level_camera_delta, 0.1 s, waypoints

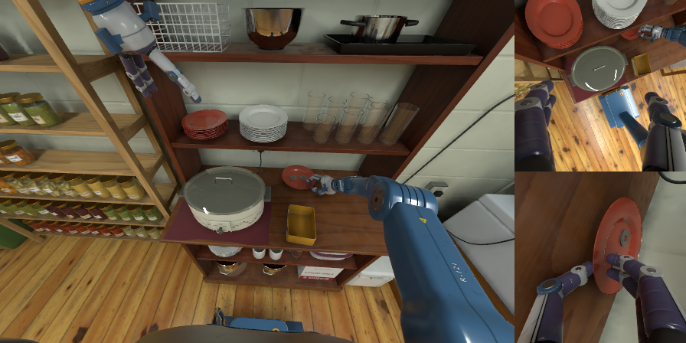R 285 681 604, -45 67 60, -40 -75 54, 15, tips 0 -16 145, 12 17 146, -12 17 146. L -196 139 400, 20 94 27, 88 -6 -47, 126, tips 0 75 145, 12 -74 147, -12 -74 147. Camera 706, 0 69 72, 100 0 0

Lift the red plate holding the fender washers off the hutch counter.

R495502506499500499503t500498501i500500500m500500500 L500500502
